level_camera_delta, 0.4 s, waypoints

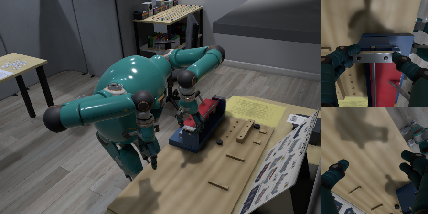R -92 691 800, -1 100 0, -36 0 93, 90, tips 0 -54 145, 12 53 147, -12 53 147. L 73 716 997, 3 100 3, -80 1 59, 57, tips 0 37 145, 12 -32 146, -12 -42 147. Base. Camera 852, -4 52 86, 100 7 0

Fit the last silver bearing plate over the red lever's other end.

R500500500500500500501t500500500i500501500m500501500 L500509500500500500485t500491498i500500500m500514498 B500500500
